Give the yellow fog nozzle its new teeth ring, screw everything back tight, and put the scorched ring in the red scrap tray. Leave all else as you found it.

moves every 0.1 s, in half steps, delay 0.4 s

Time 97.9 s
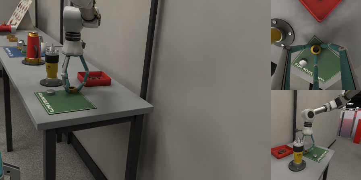C519 R443600526500600500566500425039t500474700i523513699m477513699e451488446

Rt500512496i485492495m515491495
Rt500515495i482490494m518489494
Rt500514496
R499486502t500513496
R499466502i484489494
R496432505500486500500m518490494
R488396508500462500500
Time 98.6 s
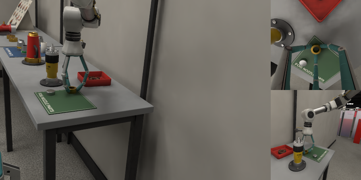C519 R443600526500600500566500425034t500477699i520512699m479512699e451488446

R483364514500426500500e519426493
R475346521500394500500e522412502
R466338529498372499500e522406514
R455342535497362500500e520412522
R441360545497360500500e518424541
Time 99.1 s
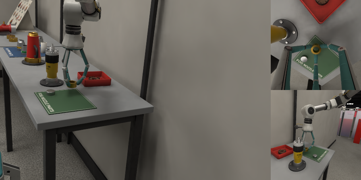C519 R442588527500600501575500434034t500478699i520512699m479512699e453481445

R428390557497358500500e514444567
R417428568499358502500e510462587
R410462576499358502500
R417492571500358500500
R430516559500358500500
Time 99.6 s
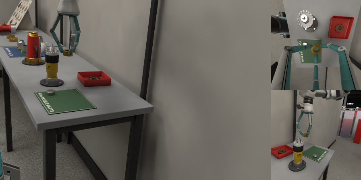C519 R436559533500600501599499511034t500478699i520512699m479513699e457466449

R451528540500372500500
R471534522500398500500
R485528508500432500500
R493516502502464501500
hold
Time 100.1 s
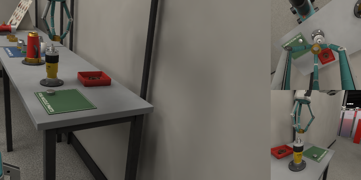C519 R418552548500600500532500595034t500478699i520512699m479513699e457462472

R497500500
hold
hold
hold
R499502502
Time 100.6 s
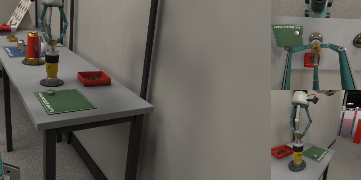C519 R416557550500600500493500600034t500478699i520512699m479513699e457464474

R499506502498500499500
R497510500
R496512502t500512497i483489494
R496512502
R497512500
R497512500
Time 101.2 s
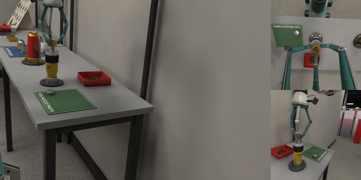C519 R416557550500600500493500600034t500478699i520512699m479513699e457464474

R497512500
R497512500
R497512500
hold
hold
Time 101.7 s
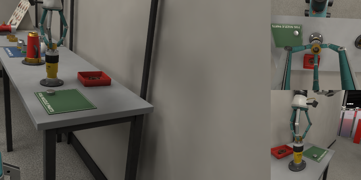C519 R416561550500600500493500600034t500478699i520512699m479512699e457466475

R497502500
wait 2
R497502500500524500500
R497504500500550500500
R497504500500586500500
R497504500500610500500e498516493
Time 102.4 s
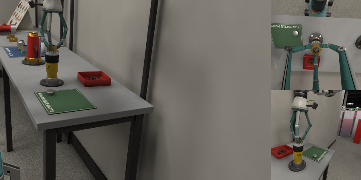C519 R416562550500600500493500600034t500477699i520512699m479512699e457467475

R496504502500628500500
R496504502500634500500
R496504502500638500500
R496504502500638500500
R496504502500638500500
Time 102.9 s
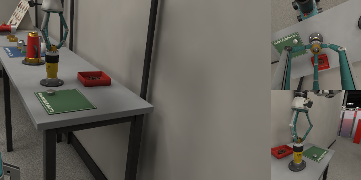C519 R416562550500600500541500591034t500477699i521512699m479513699e457469474

R496504502500638500500
R497504500500638500500
R499504502500638500500
R499504502500638500500
R499504502500638500500e495524491
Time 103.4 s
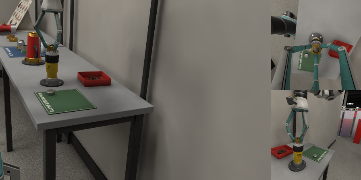C519 R415562550500600500599500516034t500477699i520512699m479512699e456473473

R499504502500638500500
R499504502500638500500
R499504502500638500500
R499504502500638500500
R499504502500638500500t500511497i482491494m517488494
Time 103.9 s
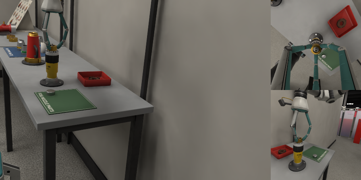C519 R415562550500600500568500427034t500477699i521512699m480513699e455479471

R499504502500638500500
R499504502500638500500
R497504500500638500500
R497504500500638500500
R498504499500638500500
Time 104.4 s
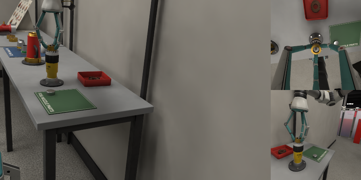C519 R416563550500600500467500406034t500478699i521512699m479512699e453487470

R497504500500638500500
R497504500500638500500
R497504500498638499500
R497504500498638499500
R497504500500638500500e481538492
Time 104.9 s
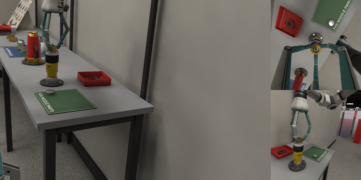C519 R416563550500600500406500466034t500477699i520512699m479512699e450493468

R498504499500630500500t500509498i487493496m513492496
R498504499500592500500t500503499i495498499m504497499
Rt500499500i500501500m499500500
R497502500498516499500i501500500m499500500
R496498502500494500500t500498500i501501500m499501500
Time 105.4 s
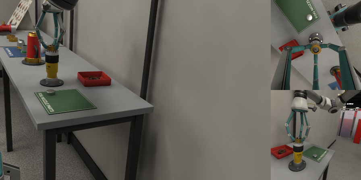C519 R416563550500600500420500560034t500477699i520512699m479511699e446501468

R496494502500452500500t500497500i502501500m498501500
R496492502500406500500t500494500i504503500m496503500
R497494503500374500500i504503500
R499496502500362500500i503502500
R499498502500358500500t500499500
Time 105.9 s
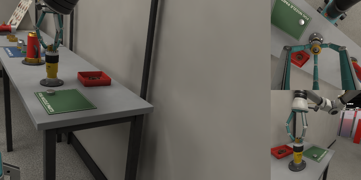C519 R416563550500600500439500579039t500474699i522513699m477513699e445504467

R497498500500358500500
R497498500500358500500m499500500
R497498500500358500500
R497498500500356500500t500499501
R497498500500356500500
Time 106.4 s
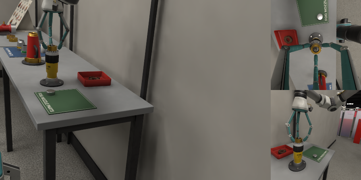C519 R416562550500600500400500490049t500469699i527516699m473516699e449495468

R497498500500356500500e514458502
R499498502500356500500
R499498502500356500500
R497498500500356500500
R497498500500358500500
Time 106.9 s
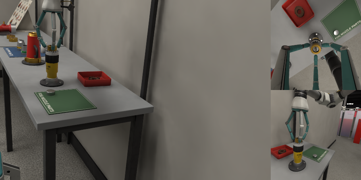C519 R416562550500600500449500414051t500468700i527516699m472516699e452489469

R497498500500358500500
R497498503500358500500
R497498500500356500500
R497498500500356500500
R497498500500356500500
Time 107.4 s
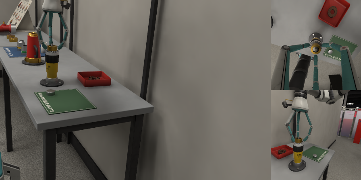C519 R416562550500600500557500418051t500468700i527516699m472516699e455480471

R497498500500356500500
R496498502500356500500
R497498500500356500500
R497498500500358500500t500504500i499499501m502499501
R499498502498358499500t500506500i497498501m504498501
